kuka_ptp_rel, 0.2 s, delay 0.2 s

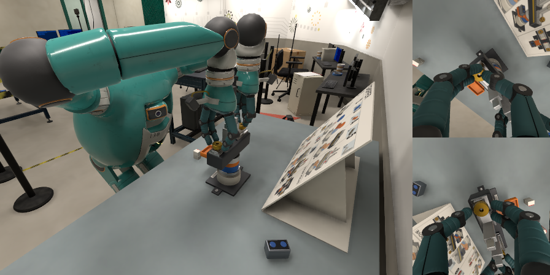R joints 130 74 -83 103 -68 94 86, 486 -196 169, 0 0 -100, -89 46 0, 31, tips 0 -24 145, 12 24 147, -12 24 147. L joints 131 27 -72 68 -76 100 18, 513 -68 176, 1 0 -100, 60 -80 1, 4, tips 0 9 142, 12 -6 144, -12 -19 146. Torso joints 393. Base. Camera 651 -602 433, -38 78 -50, 90 43 -2

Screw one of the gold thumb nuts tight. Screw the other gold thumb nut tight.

R: PTP_REL {A1 0.48, A2 0.16, A3 -0.30, A4 0.08, A5 0.19, A6 -0.04, A7 -0.04}
R: GRIP(30.5)
L: PTP_REL {A1 1.66, A2 0.68, A3 -2.73, A4 0.41, A5 2.38, A6 -1.93, A7 20.73}
L: GRIP(11.1)
L: SET_thumb({thumb_x 0.0, thumb_y 3.1, thumb_z 0.5})
L: SET_index({index_x 0.0, index_y -3.1, index_z 0.3})
L: SET_middle({middle_x 0.0, middle_y -2.5, middle_z 0.5})
SET_torso({t1 -0.9})
